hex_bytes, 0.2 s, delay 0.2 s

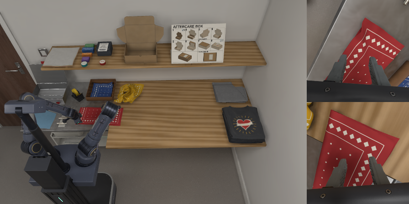R -407 1549 1215, 0 92 40, 40 37 -84, 41. L -685 1553 1173, 0 92 40, -45 -36 82, 41. Base. Camera 2449, -2 75 66, 100 3 0

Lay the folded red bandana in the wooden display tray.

7E270685379978C674A0B76A7CA81F86A87269EA0C800800800
